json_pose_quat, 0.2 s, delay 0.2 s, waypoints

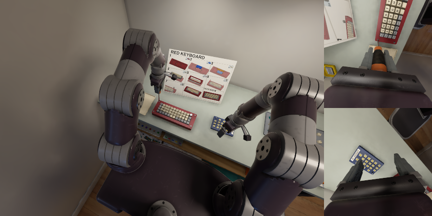R 421 -183 974, -1 0 -100, -78 63 1, 88. L 490 267 1034, 0 0 -100, -100 2 0, 30. Base. Head 24 60. Camera 5 28 1751, 45 20 -87, 41 -91 0
{"right": {"position": [0.421, -0.183, 0.974], "rotation": [0.003, 0.431, -0.902, -0.003], "gripper": 0.088}, "left": {"position": [0.490, 0.267, 1.034], "rotation": [0.003, 0.700, -0.714, 0.000], "gripper": 0.030}, "base": [0.000, 0.000, 0.000], "head": [0.420, 1.050]}

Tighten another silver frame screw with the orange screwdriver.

{"right": {"position": [0.420, -0.182, 0.974], "rotation": [0.005, 0.435, -0.900, 0.001]}, "left": {"position": [0.490, 0.266, 1.030], "rotation": [0.001, 0.445, -0.896, 0.000], "gripper": 0.000}, "base": [0.000, 0.000, 0.001], "head": [0.415, 1.051]}
